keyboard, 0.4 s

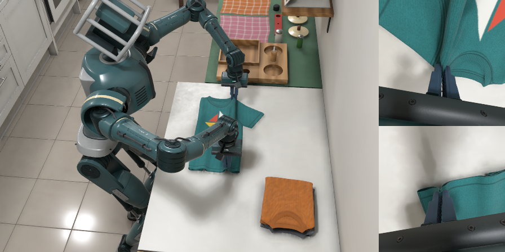R 80 1337 1135, 1 100 0, -99 1 14, 4. L 134 1336 1523, 0 100 0, -99 0 14, 4. Base. Camera 2177, -3 70 71, 100 5 0

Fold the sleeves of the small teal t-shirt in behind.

R> a28 r45 w3 z2 L> a26 r45 w4 z2
